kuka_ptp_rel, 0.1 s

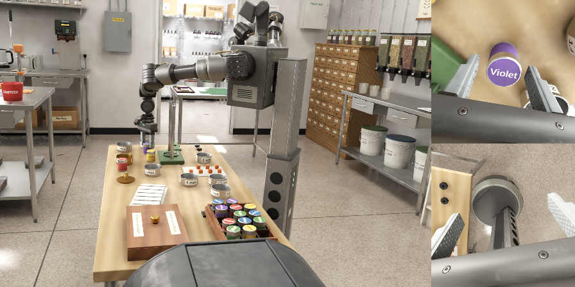R joints 164 55 -147 144 -68 29 -167, 319 -380 383, 0 0 -100, -48 -88 0, 110. L joints 81 10 -110 67 -67 0 39, 579 134 55, 0 0 -100, 95 -33 0, 60. Torso joints 820. Base. Camera -540 1820 625, 38 -89 -26, -91 -41 6

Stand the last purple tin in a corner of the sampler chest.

L: GRIP(35.3)
